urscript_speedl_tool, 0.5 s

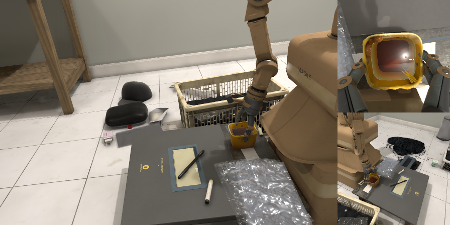R 189 516 800, -31 95 0, 1 0 100, 80, tips 0 -49 122, 10 46 123, -10 45 123. Camera 708, -5 46 88, 99 12 0

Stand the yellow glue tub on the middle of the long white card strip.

speedl(in_tool([0.000, 0.000, 0.000, 0.00, 0.00, 0.00]), a=5)
rq_move(60)
set_thumb([0.000, -0.034, -0.003])
set_index([0.000, 0.035, 0.000])
set_middle([0.000, 0.033, 0.000])
